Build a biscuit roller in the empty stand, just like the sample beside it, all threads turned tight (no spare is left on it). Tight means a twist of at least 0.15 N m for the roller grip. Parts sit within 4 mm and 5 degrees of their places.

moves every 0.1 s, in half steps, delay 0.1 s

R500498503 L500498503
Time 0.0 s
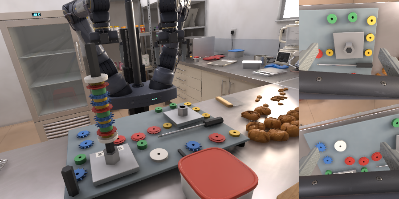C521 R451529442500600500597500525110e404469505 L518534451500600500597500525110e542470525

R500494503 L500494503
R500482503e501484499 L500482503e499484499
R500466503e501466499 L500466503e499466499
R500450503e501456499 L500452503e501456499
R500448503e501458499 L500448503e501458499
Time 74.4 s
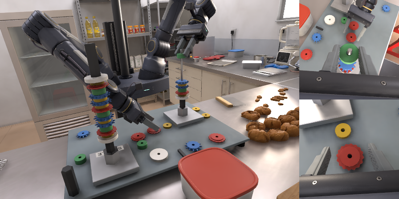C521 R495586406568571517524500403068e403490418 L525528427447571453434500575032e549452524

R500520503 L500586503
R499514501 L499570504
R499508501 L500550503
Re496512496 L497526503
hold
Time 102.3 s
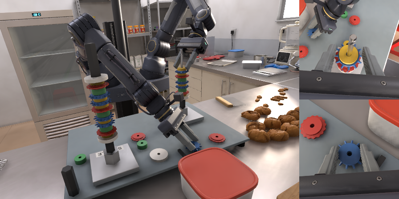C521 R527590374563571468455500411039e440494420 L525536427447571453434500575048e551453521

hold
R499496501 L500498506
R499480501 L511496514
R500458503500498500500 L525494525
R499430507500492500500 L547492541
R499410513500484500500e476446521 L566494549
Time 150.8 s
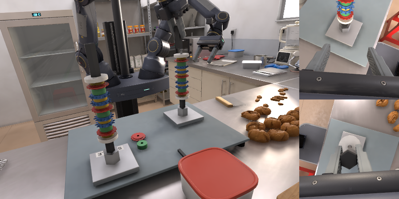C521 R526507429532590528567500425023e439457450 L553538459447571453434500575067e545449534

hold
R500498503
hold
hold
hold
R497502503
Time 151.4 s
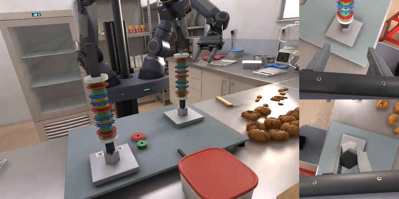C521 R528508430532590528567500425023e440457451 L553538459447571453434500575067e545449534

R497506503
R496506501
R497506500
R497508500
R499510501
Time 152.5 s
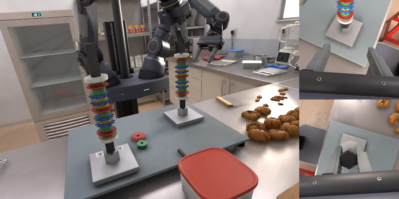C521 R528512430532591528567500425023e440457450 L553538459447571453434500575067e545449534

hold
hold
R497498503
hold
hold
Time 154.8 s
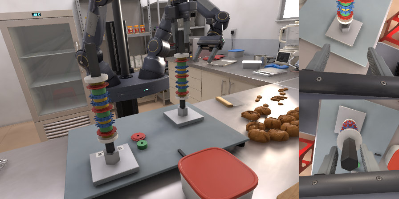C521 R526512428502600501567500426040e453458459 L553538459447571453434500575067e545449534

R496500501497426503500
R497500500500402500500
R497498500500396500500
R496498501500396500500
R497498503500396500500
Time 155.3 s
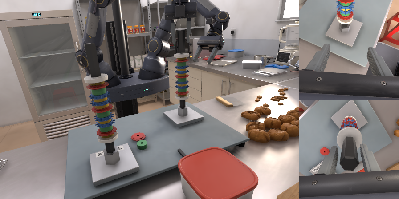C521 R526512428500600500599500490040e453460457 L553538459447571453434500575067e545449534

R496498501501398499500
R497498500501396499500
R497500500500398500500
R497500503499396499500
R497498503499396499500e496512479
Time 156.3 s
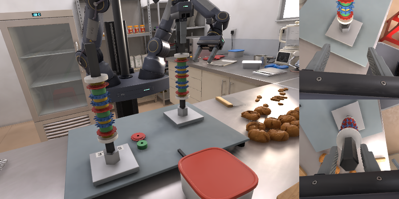C521 R526512428500600500468500595040e451465448 L553538459447571453434500575067e545449534

R496500501500398500500
R497500500500396500500
R497500500500398500500
R496498501500394500500
R497498503499394499500
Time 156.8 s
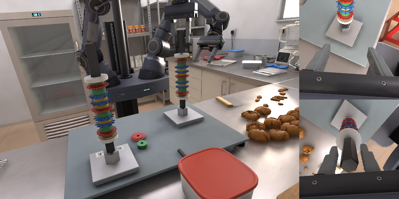C521 R526512428499600500405499530040e450467444 L553538459447571453434500575067e545449534

R497498503499398499500e499514482
R497498500500432500500
R497498500500472500500
hold
R497498503501500499477
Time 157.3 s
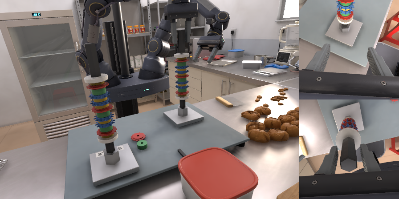C521 R526512428500600499402500479040e450469442 L553538459447571453434500575067e545449534

hold
hold
hold
hold
hold
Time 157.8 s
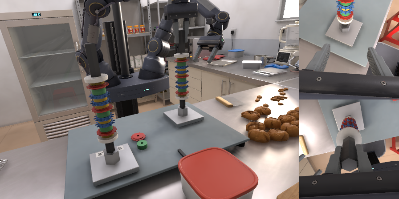C521 R526512428500600500402500479024e450469442 L553538459447571453434500575067e545449534

hold
R496498501500500500493
R496498501500500500504
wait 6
R496498501499546501500
R496498501499592501500
R496500501500612500500
R496500501500610500500
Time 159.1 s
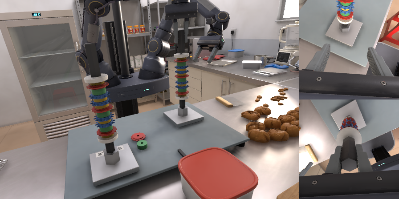C521 R526512428500600500401500511023e450468443 L553538459447571453434500575067e545449534

R497498500499612501500
R499498501499612501500
R496498501500612500500
R496498501500612500500
R496498501501610501500e506496508
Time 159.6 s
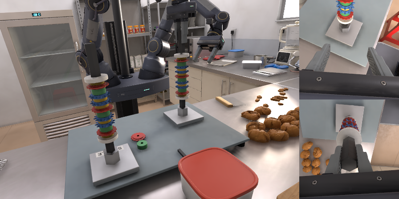C521 R526512428500600500466500594023e450464448 L553538459447571453434500575067e545449534

R497498503501614501500
R496498501501612501500
R497498503500612500500
R497500503500612500500
R496500501501612501500
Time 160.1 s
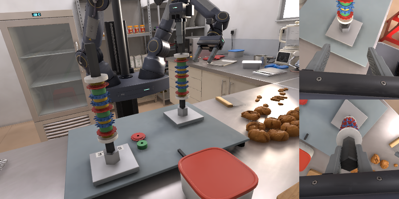C521 R526512428500600500563500578023e451461452 L553538459447571453434500575067e545449534

R496498501501612501500
R496498501500610500500
R497498503500612500500
R497498503500610500500
R496498501501610499500
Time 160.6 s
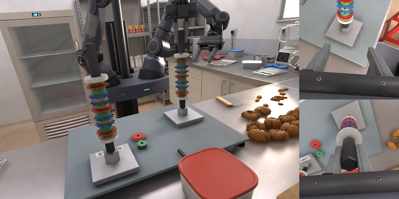C521 R526512428500600500599500488023e453459457 L553538459447571453434500575067e545449534

R496498501501612499500e504498510
R497500503500612500500
R499500501500610500500
R497500500500610500500
R496500501500606500500
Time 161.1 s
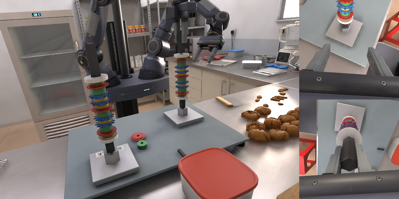C521 R526512428500600500542500409023e455458462 L553538459447571453434500575067e545449534

R496498501500566500500
R496498501500524500500
hold
hold
R497498500500500500514
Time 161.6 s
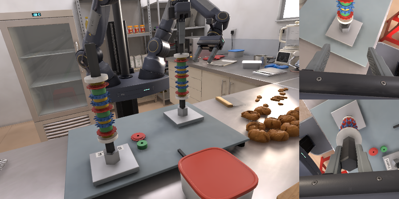C521 R526513428500600500503500400023e455458463 L553538459447571453434500575067e545449534

hold
hold
R497498503
hold
hold
R496500501500492500500
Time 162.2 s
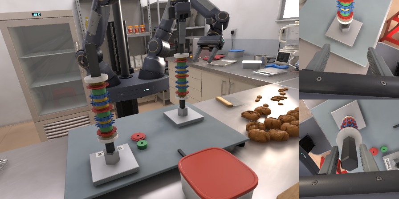C521 R526512428500600500503500400037e456458463 L553538459447571453434500575067e545449534

R496500501500456500500
R497498500500414500500
R497498500501392499500
R499498501501392499500
R496498501499392499500
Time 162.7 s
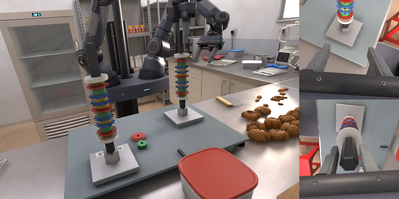C521 R526513428500600500560500420037e454459461 L553538459447571453434500575067e545449534

R497498503499388499500
R496498501500388500500e493508476
R497500500500390500500
R497500500500388500500
R497500503500390500500
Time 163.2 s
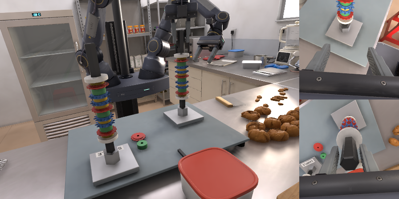C521 R526513428500600500600500508037e452460456 L553538459447571453434500575067e545449534

R497498503500392500500
R496498501500392500500
R496498501500392500500
R497500500500392500500
R499500501500390500500
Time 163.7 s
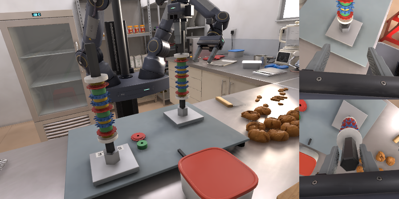C521 R526513428500600500538500593037e451462451 L553538459447571453434500575067e545449534

R497498503500388500500
R496498501500390500500e496514479
R496498501500390500500
R497498500500390500500
R499498501500388500500
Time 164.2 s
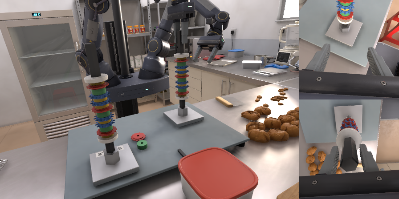C521 R526512428499600500442500582037e450465446 L553538459447571453434500575067e545449534

R499500501500388500500
R496500501500390497500
R496498501500392497500
R496498501500390500500
R497498503500388500500e504518484
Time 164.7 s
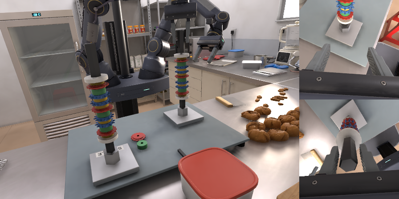C521 R526512428500600500400500504037e450467443 L553538459447571453434500575067e545449534

R499498501500398500500
R497498500500434500500
hold
R496500501499496499500
R497500503499500499480
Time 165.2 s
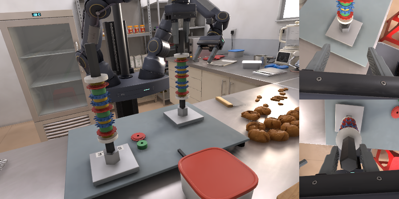C521 R526513428500600500415500447037e450470441 L553538459447571453434500575067e545449534

hold
hold
R497498500
hold
hold
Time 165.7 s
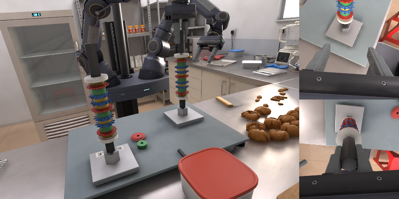C521 R526513428500600500415500447023e450470441 L553538459447571453434500575067e545449534

R496498501500508500493
R496498501500544500504
R497498503500584500500
R497498503500604500500
R496498501500610500500
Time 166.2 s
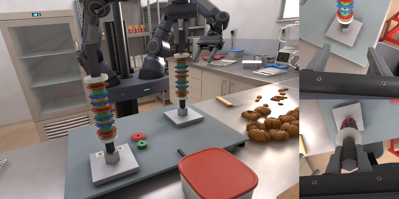C521 R526513428500600500401500485023e450469442 L553538459447571453434500575067e545449534

R497498500500612500500e503492508
R497498500500610500500
R497498500500610500500
R496498501500612500500
R497498503500610500500
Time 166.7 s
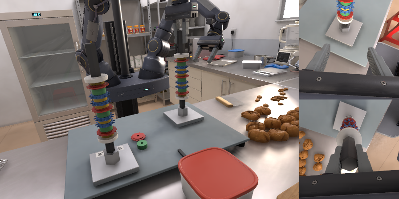C521 R526513428500600500435500576023e450466445 L553538459447571453434500575067e545448534

R496498501500610500500
R496498501500610500500
R496498501500610500500
R497498503500612500500e506496511
R497498503500610500500
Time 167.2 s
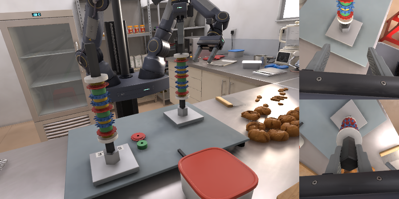C521 R526513428500600500540500592023e451462451 L553538459447571453434500575067e545449534

R497498500500608500500
R496498501500608500500
R496498501500610500500
R496498501500610500500
R497498503500612500500
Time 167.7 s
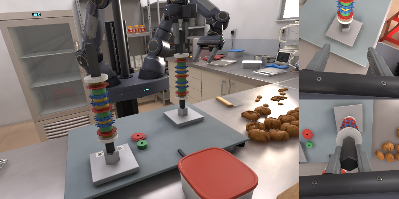C521 R526513428500600500599500517023e452460455 L553538459447571453434500575067e545449534

R497498503500612500500
R497498500500610500500
R497498500500610500500
R496498501500608500500
R497498503500608500500e507498510
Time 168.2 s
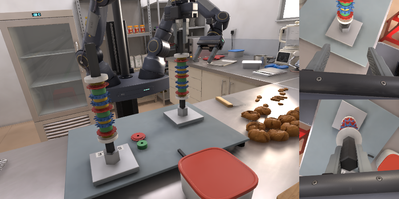C521 R526513428500600500566500425023e454458460 L553538459447571453434500575067e545449534

R496498501500608500500
R496498501500600500500
R497498503500566500500
R497498503500526500500
hold
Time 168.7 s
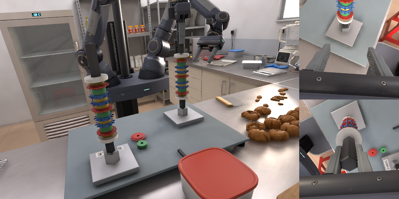C521 R526513428500600500504500400023e455458463 L553538459447571453434500575067e545449534

hold
R497498500500500500514
hold
hold
hold
R496498501500492500500
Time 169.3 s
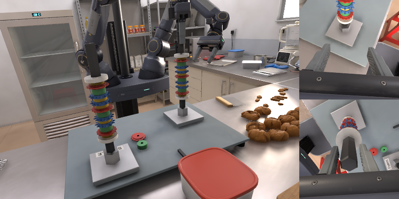C521 R526513428500600500503500400037e455458463 L553538459447571453434500575067e545449534

R497498503500454500500
R497498503500414500500
R497500500500394500500
R496500499500392500500
R496498501500392500500
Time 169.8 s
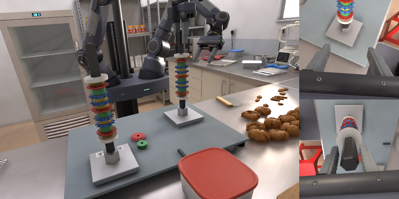C521 R526513428500600500552500415037e454458460 L553538459447571453434500575067e545449534

R497498503500390500500
R497498503500390500500
R496500501500390500500
R497498500500390500500
R497498500500390500500
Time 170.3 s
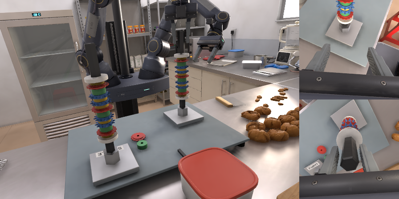C521 R526513428500600500600500498037e452460456 L553538459447571453434500575067e545449534

R497498503500390500500e496512476
R497500503500388500500
R496500501500392500500
R497498500500390500500
R497498503500390500500
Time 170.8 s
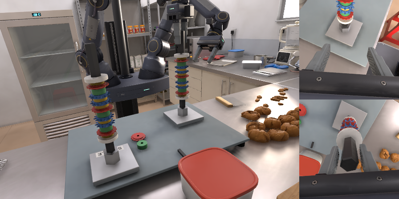C521 R526513428500600500555500584037e451462451 L553538459447571453434500575067e545449534

R497500503500392500500
R496498501500392500500
R497498500500392500500
R497498500500390500500
R497498503500392500500
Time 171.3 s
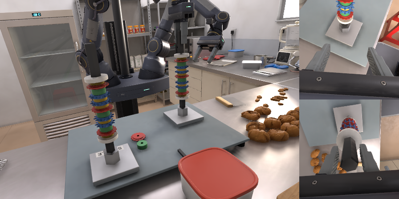C521 R526513428500600500459500591037e450465447 L553538459447571453434500575067e545449534

R497498503500392500500
R497500500500388500500e500518480
R497500500499388499500
R497498500501390499500
R497498503500392500500
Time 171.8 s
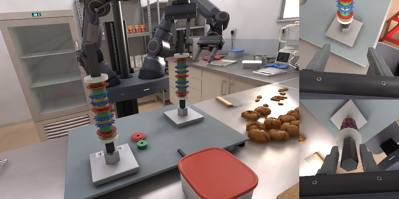C521 R526513428500600500401500513037e450468443 L553538459447571453434500575067e545449534

R496500501500396500500
R496498501500434500500
R497498500500474500500
R499498501
R497498503500500500480
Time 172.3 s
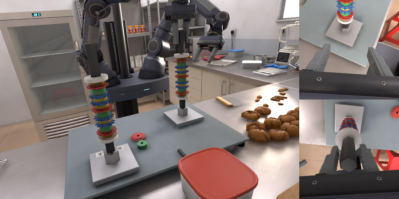C521 R526513428499600500415500447037e450470441 L553538459447571453434500575067e545449534

hold
hold
hold
hold
hold
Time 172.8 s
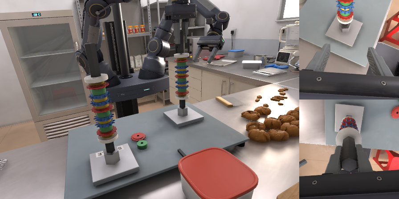C521 R526513428499600500415499447023e450470441 L553538459447571453434500575067e545449534

R497498500499508499493
R497500500499546499504
R497500500500586500500
R497500503500606500500e500492508
R496500501499608499500
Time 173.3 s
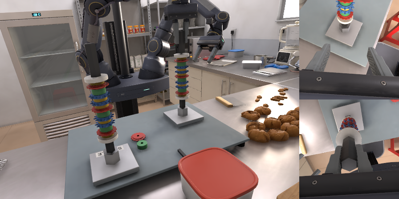C521 R526513428500600500400500496023e450468442 L553538459447571453434500575067e545449534

R496500501500608500500
R497500500500612500500
R499500501499610501500
R497500500499612501500
R496500501500612500500
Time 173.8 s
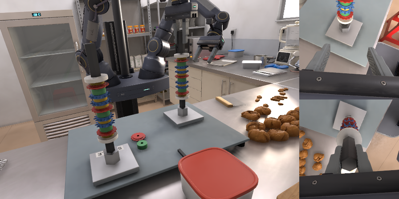C521 R526513428500600500443500582023e450465447 L553538459447571453434500575067e545449534

R496500501500610500500e503494511
R496500501499612501500
R496500501501608501500
R496500501500610500500
R497500503500610500500
